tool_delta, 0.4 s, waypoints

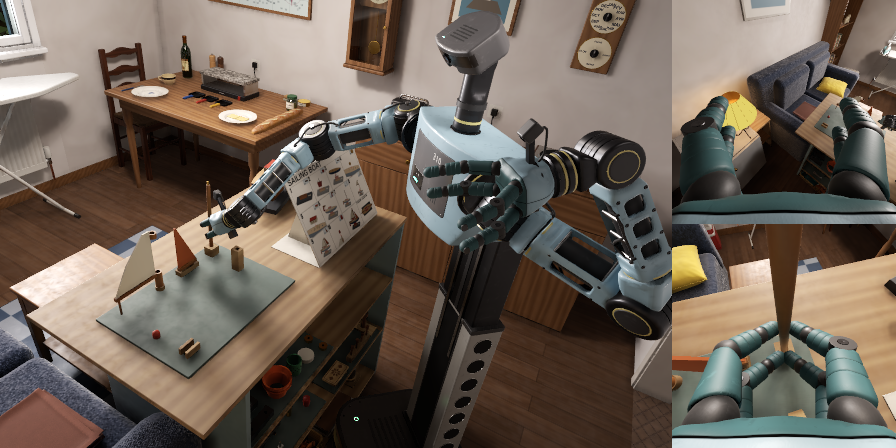R -310 811 1198, -54 64 54, 71 1 70, 6, tips 19 -11 130, 19 12 130, -19 6 128, -19 -6 128. L 181 307 548, -93 33 -14, -16 -3 99, 112, tips 19 66 131, 19 -66 131, -19 -66 131, -19 66 131. Base. Camera 924, 5 54 84, 100 -8 0

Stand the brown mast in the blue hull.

R525500479500500500494t500504499i500494498m500499500r500500501 L500500500500500500500 B500500500
